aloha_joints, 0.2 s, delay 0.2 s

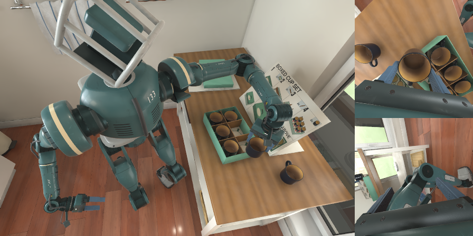R joints -46 23 20 79 -71 72 -46, 105 -315 608, 40 77 -50, -17 -47 -86, 110. L joints 76 79 -75 108 -91 92 -45, 403 403 933, 1 -1 -100, -96 -29 0, 74. Torso joints 367. Base. Camera 524 -115 1616, -51 36 -78, 58 82 0
[1.334, 1.377, -1.305, 1.877, -1.596, 1.604, -0.787, 0.68, -0.811, 0.393, 0.345, 1.377, -1.238, 1.265, -0.806, 1.00, 0.367, 0.000, 0.000, 0.000]

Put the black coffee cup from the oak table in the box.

[1.283, 1.569, -1.310, 1.994, -1.571, 1.535, -0.708, 0.55, -0.811, 0.393, 0.345, 1.376, -1.238, 1.265, -0.806, 1.00, 0.367, 0.000, 0.000, 0.000]
